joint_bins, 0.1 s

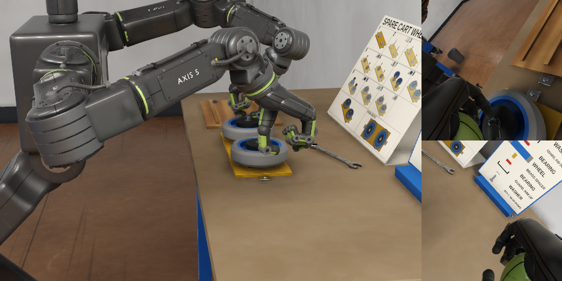R joints 84 87 -67 117 88 -70 16, 425 -364 120, 0 0 -100, 96 27 0, 13, tips 18 27 107, 17 67 107, 7 43 74, -10 40 66, -22 39 59. L joints 104 12 -110 76 127 -112 -149, 422 99 51, -4 2 -100, 87 -50 -4, 3, tips 18 -33 107, 19 -57 108, 6 -45 63, -10 -43 56, -22 -41 51. Torso joints 332. Base. Camera 200 -1458 508, 8 95 -31, 100 -9 -2

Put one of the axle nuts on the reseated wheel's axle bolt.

128 128 128 128 128 128 128 36 128 128 128 128 128 128 128 128 128 128 128 128 128 128 128 129 130 128 131 129 131 134 2 128 128 128 127 127 129 128 128 127 128 128 126 128 127 128 128 128 128 128
